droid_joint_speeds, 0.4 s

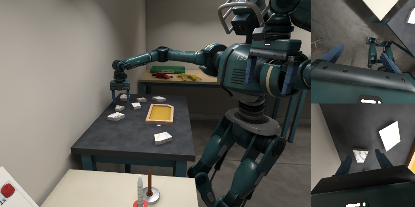R joints 95 50 -106 66 -82 81 -55, 553 -393 53, -1 0 -100, -94 34 1, 70. L joints 151 75 -111 119 -57 115 -131, 292 333 308, 0 0 -100, 0 -100 0, 110. Torso joints 401. Base. Camera 784 723 444, -35 -87 -34, -93 37 1

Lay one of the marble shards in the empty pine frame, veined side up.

[-0.05, -0.06, 0.00, -0.06, -0.01, -0.06, -0.02, 0.40, 0.00, 0.00, 0.00, 0.00, 0.00, 0.00, 0.00, 0.00, 0.000, 0.000, 0.000, 0.000]
